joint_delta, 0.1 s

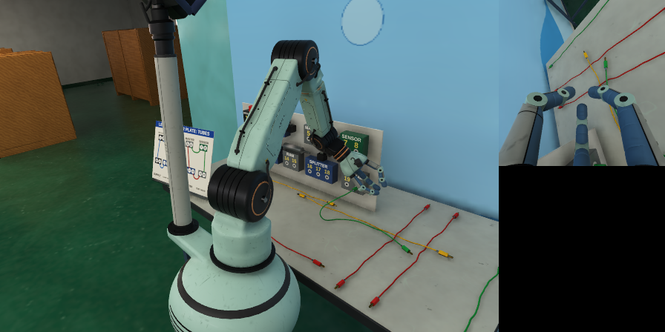R joints -14 36 109 108 -54 137, 521 -63 187, 26 -72 -64, -30 57 -76, 24, tips 0 -20 147, 17 10 147, -18 10 147. Torso joints 318. Base. Camera -413 -542 738, 57 71 -41, 76 -65 -7

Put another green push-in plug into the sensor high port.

R526514458563485499499t500500500i500500500m500501500 B500500500
